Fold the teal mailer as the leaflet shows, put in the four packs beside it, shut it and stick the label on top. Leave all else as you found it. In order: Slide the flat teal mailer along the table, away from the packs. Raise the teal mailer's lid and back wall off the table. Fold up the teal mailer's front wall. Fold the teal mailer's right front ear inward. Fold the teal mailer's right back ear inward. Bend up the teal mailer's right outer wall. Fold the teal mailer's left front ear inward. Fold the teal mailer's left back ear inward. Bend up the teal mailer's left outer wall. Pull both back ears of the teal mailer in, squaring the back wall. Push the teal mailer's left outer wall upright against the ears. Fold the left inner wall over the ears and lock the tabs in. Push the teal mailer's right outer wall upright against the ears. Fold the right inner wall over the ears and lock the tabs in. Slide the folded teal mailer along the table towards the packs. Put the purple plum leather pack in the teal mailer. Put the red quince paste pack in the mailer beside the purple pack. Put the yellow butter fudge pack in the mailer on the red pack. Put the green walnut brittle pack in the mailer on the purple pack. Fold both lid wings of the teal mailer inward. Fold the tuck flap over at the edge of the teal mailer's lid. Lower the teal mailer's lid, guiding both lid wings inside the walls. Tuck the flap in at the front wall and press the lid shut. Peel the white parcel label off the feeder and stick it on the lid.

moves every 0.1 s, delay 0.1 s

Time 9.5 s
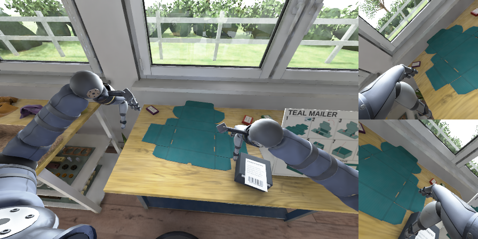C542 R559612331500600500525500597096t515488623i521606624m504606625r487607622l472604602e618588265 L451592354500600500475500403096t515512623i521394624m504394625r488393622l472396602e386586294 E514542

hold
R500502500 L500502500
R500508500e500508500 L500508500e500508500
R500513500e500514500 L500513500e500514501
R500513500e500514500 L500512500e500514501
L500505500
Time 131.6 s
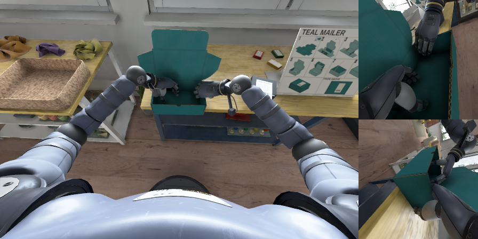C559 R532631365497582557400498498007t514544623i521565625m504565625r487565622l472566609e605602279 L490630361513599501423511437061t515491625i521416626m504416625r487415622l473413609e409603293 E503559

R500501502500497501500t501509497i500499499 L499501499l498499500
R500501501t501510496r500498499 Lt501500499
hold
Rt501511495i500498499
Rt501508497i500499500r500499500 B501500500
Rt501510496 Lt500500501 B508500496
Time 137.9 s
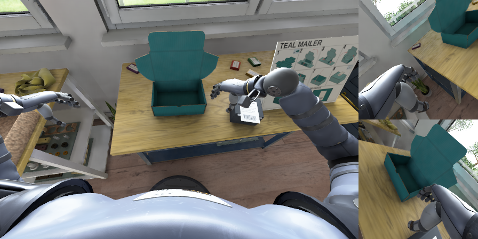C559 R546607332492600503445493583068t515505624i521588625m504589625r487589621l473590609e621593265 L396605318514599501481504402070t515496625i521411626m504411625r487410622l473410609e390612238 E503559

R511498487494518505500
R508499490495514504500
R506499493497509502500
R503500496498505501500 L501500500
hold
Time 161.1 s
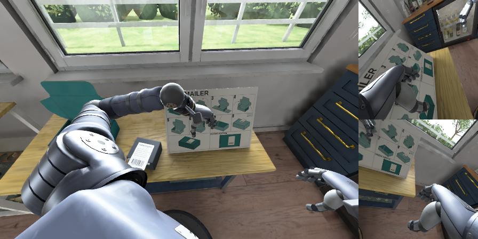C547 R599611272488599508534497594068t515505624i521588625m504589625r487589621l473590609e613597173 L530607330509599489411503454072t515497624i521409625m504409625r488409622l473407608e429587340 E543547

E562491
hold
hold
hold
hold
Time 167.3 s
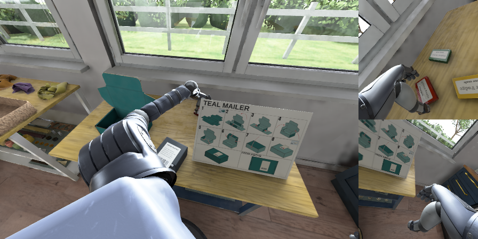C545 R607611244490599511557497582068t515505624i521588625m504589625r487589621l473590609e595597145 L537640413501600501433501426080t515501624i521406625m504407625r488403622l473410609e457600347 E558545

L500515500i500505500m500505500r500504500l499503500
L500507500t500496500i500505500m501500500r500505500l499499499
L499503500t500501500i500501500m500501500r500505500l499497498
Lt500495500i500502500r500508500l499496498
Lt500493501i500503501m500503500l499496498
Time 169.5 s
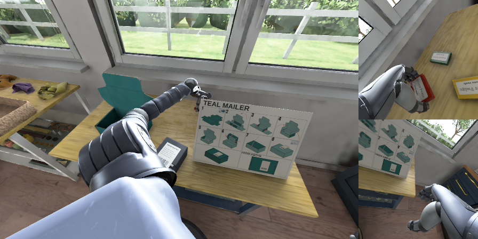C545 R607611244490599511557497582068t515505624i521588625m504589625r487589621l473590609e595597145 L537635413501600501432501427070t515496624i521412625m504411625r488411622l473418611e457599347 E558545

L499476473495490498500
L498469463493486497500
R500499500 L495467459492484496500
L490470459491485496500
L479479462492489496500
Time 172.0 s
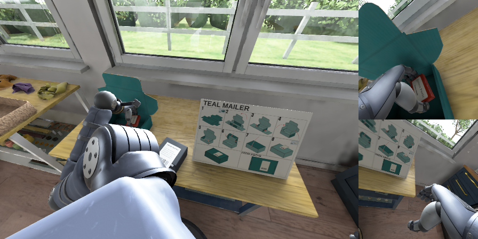C545 R607611244490599511557497582068t515505624i521588625m504589625r487589621l473590609e595597145 L439624369502600500500500400070t515496624i521412625m504411625r488411622l473418611e418615277 E558545

L498540501
L501538500
L501531500
L501520500
L500511500t499495500i500503500m500502500l500502500
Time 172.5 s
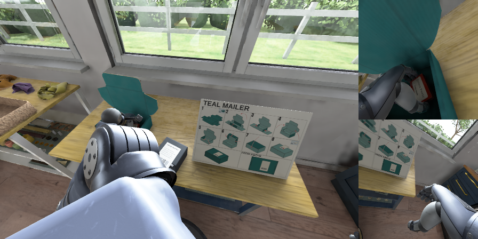C545 R607611244490599511557497582068t515505624i521588625m504589625r487589621l473590609e595597145 L437643370500600501501501400070t515496624i521412625m504411625r488411622l473418611e424619270 E558545

L500503500t500498500i500501500m500501500l500499500
Lt500501500i500499500m500499500r500499500
Lt500502500i500498500m500497500r500497500l499495499
Lt500503500i500496500m500496500r500496500l499495499
Lt500504500i500495500m500495500r500495500l500495499
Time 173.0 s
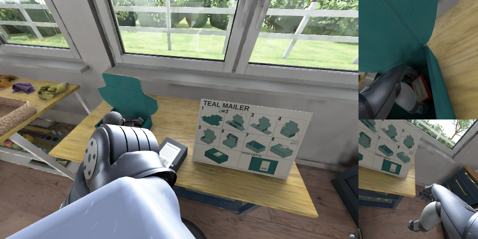C545 R607611244490599511557497582068t515505624i521588625m504589625r487589621l473590609e595597145 L437645370500600501500501400073t515498624i521410625m504410625r488410622l474418611e424619270 E558545

Lt500505500i500494500m500495500r500494500l500491497
Lt500503500m500496500l500491497
Ll499490496
L500498500l499493497
L500492499l499495498
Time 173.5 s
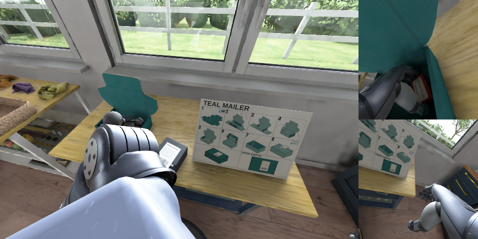C545 R607611244490599511557497582068t515505624i521588625m504589625r487589621l473590609e595597145 L437644370500600501500501400085t515503624i521404625m504404625r488403622l473408608e424619270 E558545

L500484499
L501469499
L502458497499500499500t500495500i500505500m500504500r500504500l499505502
L511458494497500496500t500494500i500506500m500505500l500504502
L522464492495500492500t500494500m500505500r500505500l500505502
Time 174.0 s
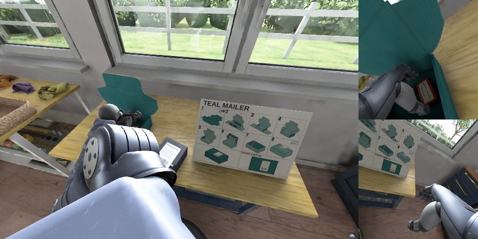C545 R607611244490599511557497582068t515505624i521588625m504589625r487589621l473590609e595597145 L438632369500600501501501400083t515503624i521404625m504404625r488403622l473405607e420616274 E558545

L534473490493500488500t500495500i500505500m500505500r500505500
L542481489491499484500i500502500m500501500r500505500
L546484488490499483500t500492500i500505500m500502500e505504523
L547484487490500483500t500498500i500502500e497496520
L546484487490500483500i500501500m500502500e491490517
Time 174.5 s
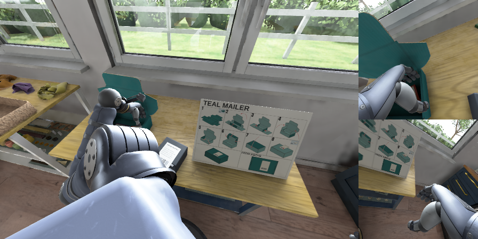C545 R607611244490599511557497582068t515505624i521588625m504589625r487589621l473590609e595597145 L457618363523597488500488401068t515494624i521412625m504410625r488411622l473410609e420616286 E558545

L545485486490499483500t500503500i500499500e493491515
L546486487490499483500t500502500e503499517
L547488491491500484500e511506520
L545495501494502490500
L543502512497505497500
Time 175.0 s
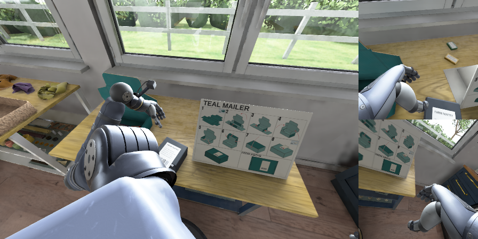C545 R607611245490599511557497582068t515505624i521588625m504589625r487589621l473590609e595597145 L483610356551582472495471404067t515494624i521413625m504412625r488412622l473410609e420614296 E558545

L541510525501507503500
L540517534504509508500
L539520537505510511500
L539520538506510511500
L539520538506510511500e523479548
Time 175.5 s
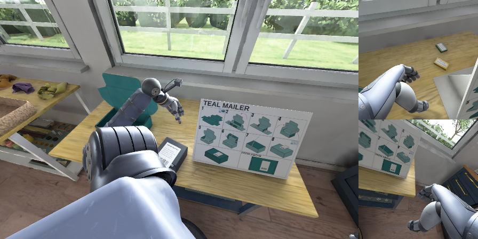C545 R607611244490599511557497582068t515505624i521588625m504589625r487589621l473590609e595597145 L505616368540585466483471406067t515494624i521413625m504412625r488412622l473410609e425608319 E558545

R500500500 L538521538506510511500e527477546
L538521538507510511500e530474543
L537520537507510511500e534477538
L533517531507511508500
L529514522506513505500
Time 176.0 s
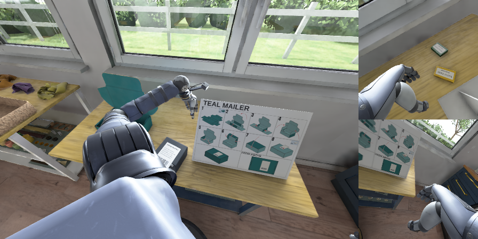C545 R607611244490599511557497582068t515505624i521588625m504589625r487589621l473590609e595597145 L527628390513595471470476408067t515494624i521413625m504412625r488412622l473410609e444593346 E558545

L523511511506516501500
L518508502506518498500
L515506497506518496500
L514505497506518496500
L514505497505519496500
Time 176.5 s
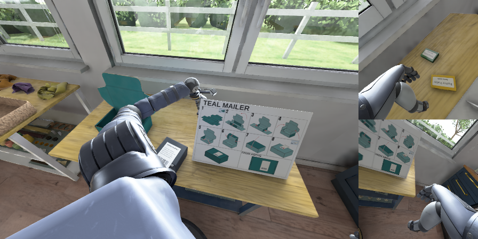C545 R607611245490599511557497582068t515505624i521588625m504589625r487589621l473590609e595597146 L537633394506597478443485419067t515494624i521413625m504412625r488412622l473410609e450596348 E558545

L515505497505519496500
L515506496505519496500
L514505496505518496500
L513504497505517496500
L512505497504516497500
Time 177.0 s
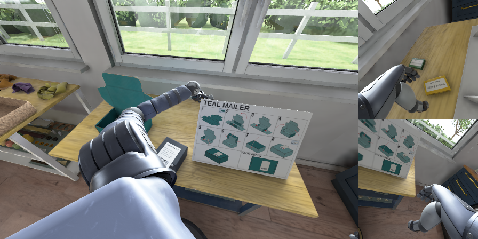C545 R607611245490599511557497582068t515505624i521588625m504589625r487589621l473590609e595597145 L544635393506599484420495441067t515494624i521413625m504412625r488412622l473410609e453597347 E558545

L509504498503512498500
L505502499502508498500
L502501499
hold
L499500500
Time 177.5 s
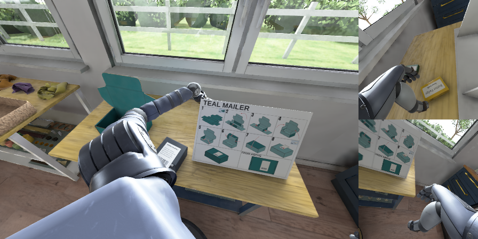C545 R607611245490599511557497582068t515505624i521588625m504589625r487589621l473590609e595597145 L548637392507599488410501457067t515494624i521413625m504412625r488412622l473410609e456599347 E558545

L499500500
L500500499t500499500i500501500m500501500r500501500l500501500
L501502492
L503506486t500495500i500505500m500504500r500504500l500503500
L503513486t500494500i500506500m500505500r500505500l500505500
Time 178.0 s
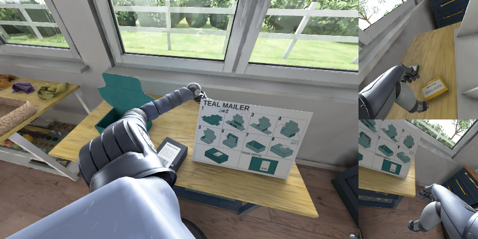C545 R607611245490599511557497582068t515505624i521588625m504589625r487589621l473590609e595597145 L548638390507599488410501457066t515494624i521413625m504412625r488412622l473411609e455599347 E558545

L502519489m500505500r500505500l500506500
L501518494t500495500i500505500m500505500r500505500l500505500
L501512498t500496500i500505500m500505500r500505500l500505500
L500506500t500496500i500505500m500505500r500505500l500505500
L500502500t500496500i500505500m500505500r500505500l500505500
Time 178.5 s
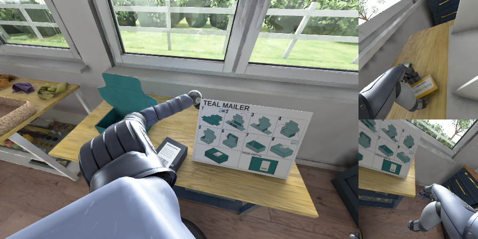C545 R607611245490599511557497582068t515505624i521588625m504589625r487589621l473590609e595597145 L550646386507599488410501457050t515486624i521422625m504420625r488420622l473419609e454603344 E558545

Lt500496500i500505500m500505500r500505500l500505500
Lt500501500i500505500m500505500r500505500l500505500
L499501500i500499500m500505500r500505500l500505500
Li500499500m500505500r500501500l500505500
Lm500505500r500499500l500505500
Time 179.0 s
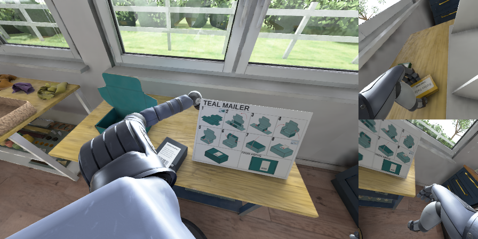C545 R607611245490599511557497582068t515505624i521588625m504589625r487589621l473590609e595597146 L550646386507599488410501457045t515486624i521426625m504426625r488427622l473427609e454603344 E558545

L500500500m500505500l500505500
L500497501t500495500i500502500m500500499r500501500l499500500
L499492502t500490499i500504499m500500499l500498500
L498485508
L498481513i500504499m500504499r500502500l500499500
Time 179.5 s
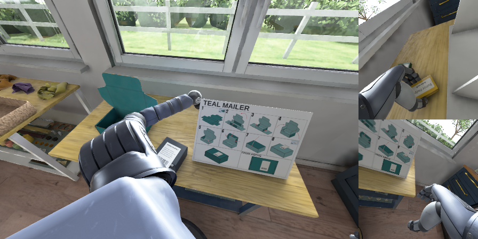C545 R607611245490599511557497582068t515505624i521588625m504589625r487589621l473590609e595597145 L549644386507599488410501457044t515485624i521426625m504427625r488427622l472430609e454602345 E558545

L498483513i500504500l500501500
L498488510
L499494506
hold
hold
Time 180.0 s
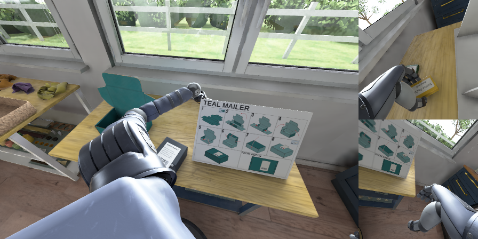C545 R607611245490599511557497582068t515505624i521588625m504589625r487589621l473590609e595597145 L548637392507599488410501457042t515484624i521427625m504427625r488427622l473430609e456599347 E558545

hold
L506491503499496499500
L514479507498492497500
L522467511496488496500
L523461511495485496500
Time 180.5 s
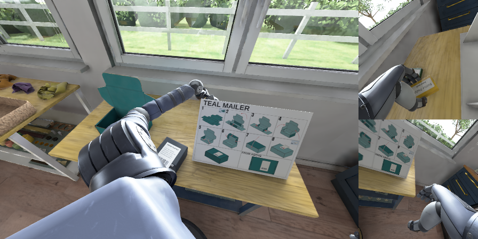C545 R607611245490599511557497582068t515505624i521588625m504589625r487589621l473590609e595597145 L553632394511598486413502450042t515484624i521427625m504427625r488427622l473430609e458599348 E558545

L508466502495486498500
L488478490496488500500
L468488480496490503500
L456493474495493505500
L453496470494494505500
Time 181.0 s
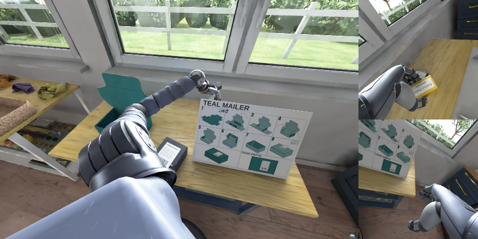C545 R607611245490599511557497582068t515505624i521588625m504589625r487589621l473590609e595597145 L546618388514597480428496431042t515484624i521427625m504427625r488427622l473430609e451593349 E558545

L453497469494494506500
L454497469494494506500e463495482
R500500499 L454497469494494506500e470508477
L453497470494494506500
L452497470494495507500
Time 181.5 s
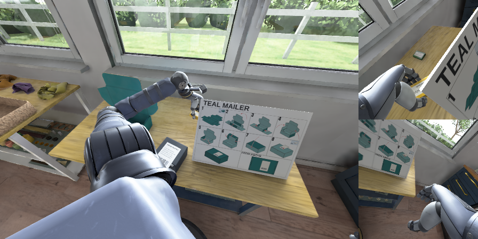C545 R607611244490599511557497582068t515505624i521588625m504589625r487589621l473590609e595597145 L520616372507596472438482424042t515484624i521427625m504427625r488428622l473430609e431593338 E558545

L452497470494494507500
L451497470494494506500
L451497470495494506500e479512465
L451498473496494506500e473501464
L450501485499492504500e474501460
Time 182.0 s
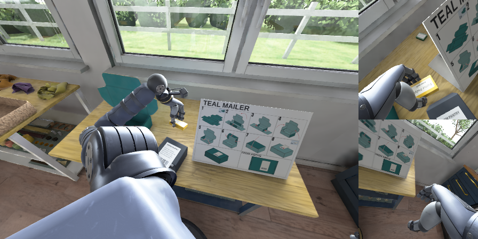C545 R607611244490599511557497582068t515505624i521588625m504589625r487589621l473590609e595597145 L497615357502594465449471419042t515484624i521427625m504427625r488428622l473430609e422600324 E558545

L447503499503489502500
R500500501 L446504509507488500500
L445505513509487499500
R500500500 L445506515510487499500
L445506515510487500500
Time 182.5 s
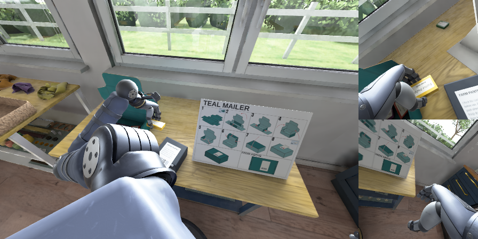C545 R607611245490599511557497582068t515505624i521588625m504589625r487589621l473590609e595598146 L469617360508597476468479407042t515484624i521427625m504427625r488428622l473430609e413605299 E558545

L445506515510486500500e506514464
L446506515510486499500e510514469
L449508514510487499500
L454512513509488499500
L470523508506492499500
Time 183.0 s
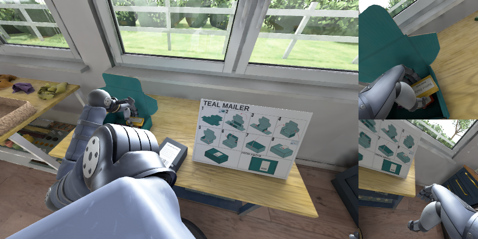C545 R607612245490599511557497582068t515505624i521588625m504589625r487589621l473590609e595598145 L438622369514599498494499400042t515484624i521427625m504427625r488428622l473430609e416613278 E558545

L487533504
L497537502501499501500e510508486
L500535501e506505487
L500525499
L500513499t499494500i500503500m500502500
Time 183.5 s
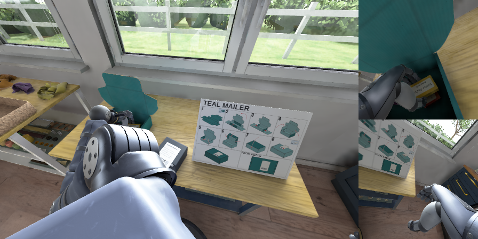C545 R607611244490599511557497582068t515505624i521588625m504589625r487589621l473590609e595597145 L434638370514599501497501400042t515484624i521427625m504427625r488428622l473430609e421617271 E558545

L500504500t500498500i500501500m500501500r500501500
L500500500t500501500i500499500m500499500r500499500l500499500
Lt500502500i500497500m500498500r500498500l500497500
Lt500503500i500496500m500496500r500496500l500496500
Lt500504500i500495500m500495500r500495500l500495500
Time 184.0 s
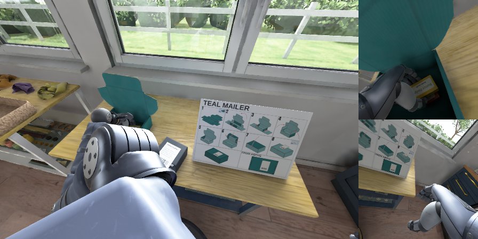C545 R607611245490599511557497582068t515505624i521588625m504589625r487589621l473590609e595597145 L434639370514599501497502400046t515486624i521425626m504426625r488426622l473429609e421617270 E558545

Lt500504500i500493500m500492500r500491500l500488500
Lt500502500l500490500
hold
L500499500l500496500
L500493500
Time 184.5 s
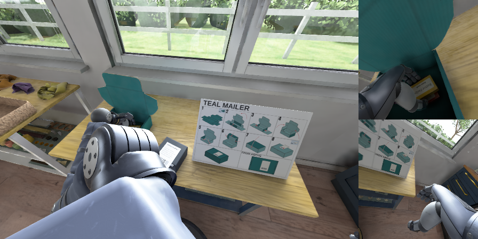C545 R607611245490599511557497582068t515505624i521588625m504589625r487589621l473590609e595597146 L434639370514599501497502400057t515490624i521418626m504417625r488417622l473416609e421617270 E558545

L500485499t500503500i500496500m500496500r500496500l500495500
L503473497500501500500t500507500i500492500m500492500r500492500l500494499
L509465495499503499500t500507500
L521467492498508498500l500497499
L532474488497512497500l500498499
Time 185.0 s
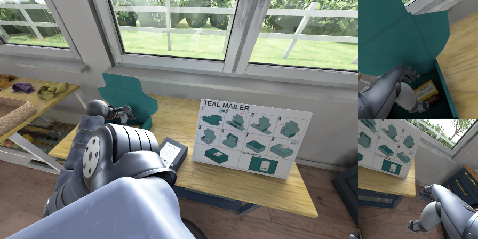C545 R607611245490599511557497582068t515505624i521588625m504589625r487589621l473590609e595597146 L437627369514599500494501400071t515496625i521410626m504410625r488410622l473409608e418614273 E558545

L543481485496514496500
L549486484495516495500l500499500
L552488484495517495500l500501501
L552488484495518495500l500501501
L551490486495517496500l499500500
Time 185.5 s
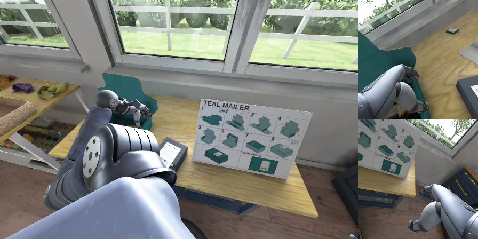C545 R607611245490599511557497582068t515505624i521588625m504589625r487589621l473590609e595597146 L465617359520597486463494407073t515497624i521410626m504409625r488409622l473408608e414611283 E558545

L550492490497516496500l500499500
L547499501501515498500
L544506512506514500500
L540514524511512501500
L537519532515511502500
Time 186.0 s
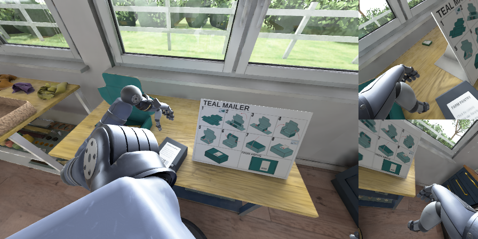C545 R607611245490599511557497582068t515505624i521588625m504589625r487589621l473590609e595597145 L489618362517598486439499421073t515497624i521410626m504409625r488409622l472407608e418611300 E558545

L536521536517511503500
L537522536517511503500
L537522536517510503500
L537522536517510503500
L536522537517511503500
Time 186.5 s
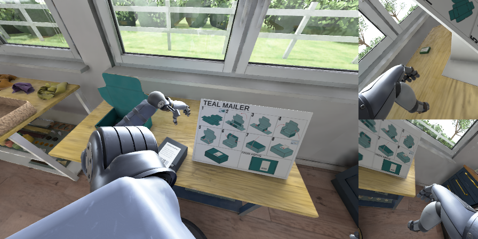C545 R607611245490599511557497582068t515505624i521588625m504589625r487589621l473590609e595597145 L509630381511599512424516438073t515497624i521410626m504409625r488409622l472407608e426612314 E558545

L536522536517511503500
L538519533514512503500
L541514529511513503500
L544507524506515504500e532491536
L547501519502516506500e537487538
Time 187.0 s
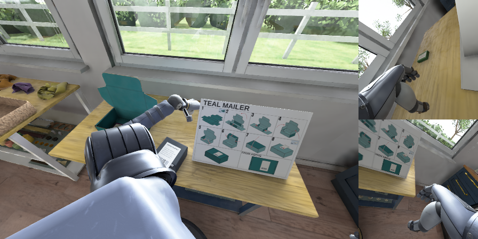C545 R607611245490599511557497582068t515505624i521588625m504589625r487589621l473590609e595597145 L529638397510595530411522459073t515497624i521410626m504409625r488409622l472407608e436610327 E558545

L549497517500517506500e544485538
L549496516498518506500e551487533
L548495515497518507500e558489527
L549494514497518507500
L548495513498517506500
